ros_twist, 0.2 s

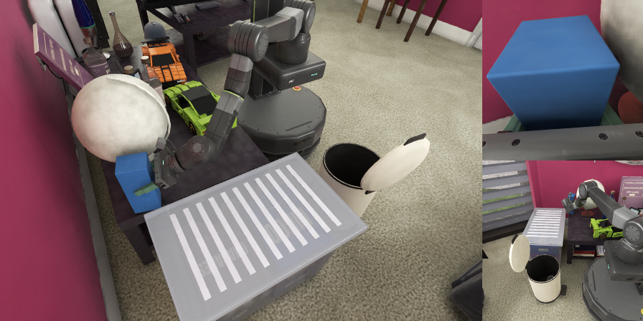R 397 -806 477, -22 -88 -42, -97 25 0, 70. Camera 998 -785 1137, -59 34 -73, 48 88 2

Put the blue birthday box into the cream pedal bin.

twist: {linear: {x: 0.004, y: 0.032, z: 0.004}, angular: {x: -0.03, y: 0.00, z: 0.04}}
gripper: {position: 0.067}
